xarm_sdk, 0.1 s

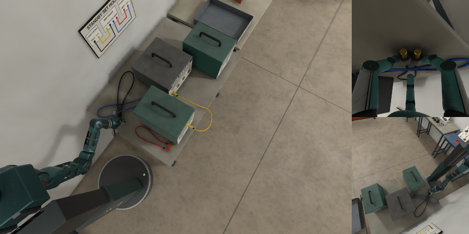R 318 -391 832, 46 -37 -81, 86 42 30, 53, tips 0 -35 153, 32 18 153, -28 16 153. Base. Camera -278 -508 2102, 24 -16 -96, -64 -77 -3
arm.set_servo_cartesian([318.0, -391.3, 832.0, 160.0, 30.5, 105.7])
arm.set_gripper_position(304)
arm.move_thumb(0.0, -35.2, 153.2)
arm.move_index(31.5, 18.2, 153.4)
arm.move_middle(-28.2, 16.3, 152.6)
base.move(0.0, 0.0, 0.0)

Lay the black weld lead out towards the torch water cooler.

arm.set_servo_cartesian([298.4, -394.0, 831.8, 160.9, 29.9, 111.7])
arm.set_gripper_position(189)
arm.move_thumb(0.0, -25.2, 150.2)
arm.move_index(19.5, 11.2, 149.4)
arm.move_middle(-18.2, 10.3, 149.6)
